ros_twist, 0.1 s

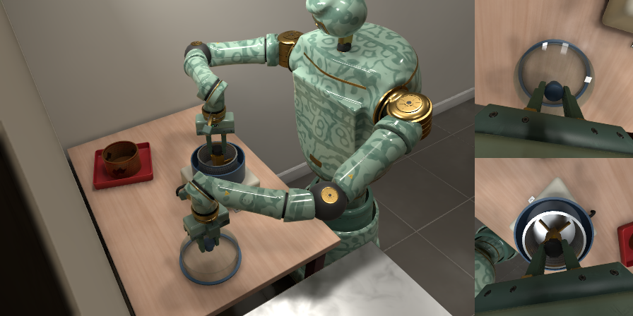R 457 -127 934, 0 0 -100, 88 -47 0, 31. L 619 104 830, 1 -1 -100, -100 1 -1, 33. Base. Camera 877 724 1695, -38 -66 -65, -85 52 -3

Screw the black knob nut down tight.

right_twist: {linear: {x: 0.000, y: 0.000, z: 0.000}, angular: {x: -0.01, y: -0.02, z: -0.04}}
right_gripper: {position: 0.044}
left_twist: {linear: {x: 0.000, y: 0.000, z: 0.000}, angular: {x: 0.00, y: 0.00, z: 0.00}}
left_gripper: {position: 0.001}
cmd_vel: {linear: {x: 0.000, y: 0.000}, angular: {z: 0.00}}
